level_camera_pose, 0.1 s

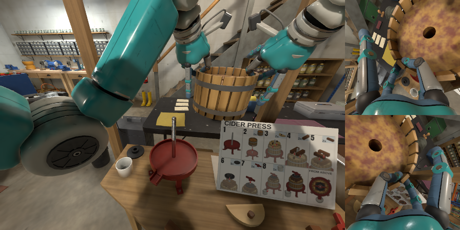R 233 59 335, 2 70 71, 100 0 -2, 2, tips 0 -8 123, 76 0 122, 0 7 123, -75 0 122. L 78 53 380, 35 71 60, 86 1 -51, 2, tips 0 7 122, 82 0 120, 0 -8 123, -82 0 120. Base. Head 16 28. Camera 1234, 0 47 88, 100 0 0
R558515334502570571600500498002t500500500i500500500m500500500r500500500 L520513345535571560586501449002t500500500i500500500m500500500r500500500 B500500500 E500500

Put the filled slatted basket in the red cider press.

R558514333501570571600500498000t500524483m500470474r499500500 L520513345535571561586501449000t500478484i504500497m500531475r496500497 B508495555
